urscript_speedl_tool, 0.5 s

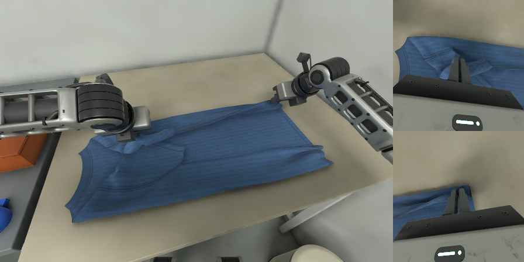R 286 378 491, -13 81 57, 98 0 21, 6. L -172 348 321, -11 83 54, 98 0 20, 3. Base. Head 0 48. Camera 857, 0 74 67, 100 0 0

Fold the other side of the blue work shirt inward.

speedl(in_tool([-0.029, 0.001, 0.007, 0.01, 0.03, 0.00]), a=5) # right
rq_move(238) # right
speedl(in_tool([-0.081, 0.003, 0.028, 0.02, 0.05, -0.02]), a=5) # left
rq_move(254) # left
set_base([0.000, 0.000, 0.000])
set_head([0.00, 0.00])
